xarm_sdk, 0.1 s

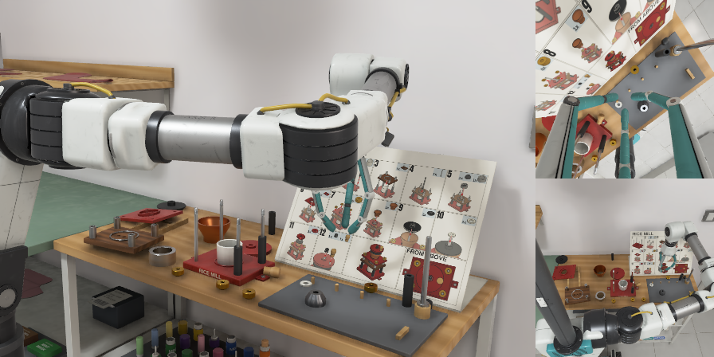R 456 -484 137, -1 0 -100, -97 -22 1, 29, tips 0 -21 199, 18 10 199, -18 10 199. Base. Camera -531 -906 471, 83 50 -22, 52 -85 2
arm.set_servo_cartesian([455.7, -484.1, 137.5, 179.5, -0.1, -77.0])
arm.set_gripper_position(139)
arm.move_thumb(0.0, -20.8, 199.3)
arm.move_index(17.8, 10.2, 199.5)
arm.move_middle(-18.1, 10.5, 199.4)
base.move(0.0, 0.0, 0.0)

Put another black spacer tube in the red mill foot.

arm.set_servo_cartesian([452.4, -552.0, 122.9, 180.1, -0.4, -71.0])
arm.set_gripper_position(140)
arm.move_thumb(0.0, -20.8, 199.2)
arm.move_index(17.6, 10.9, 198.9)
arm.move_middle(-18.2, 10.5, 199.3)
base.move(-0.1, 0.0, 0.0)
